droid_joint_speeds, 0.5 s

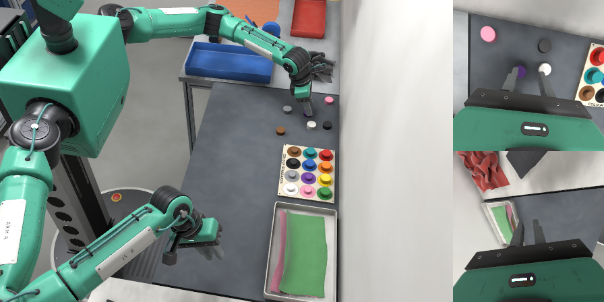R joints 71 75 -74 130 64 -77 -34, 511 -338 152, 42 0 -91, -91 -1 -42, 20. L joints 64 48 -67 86 61 -75 36, 717 341 54, 34 0 -94, 0 -100 0, 44. Torso joints 605. Base. Camera 637 -817 1092, -13 65 -75, 98 19 0

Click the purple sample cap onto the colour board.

[0.00, 0.00, 0.00, 0.00, 0.00, 0.00, 0.00, 0.82, -0.05, 0.03, -0.01, -0.06, 0.00, 0.09, -0.05, 0.57, 0.000, 0.000, 0.000, 0.000]
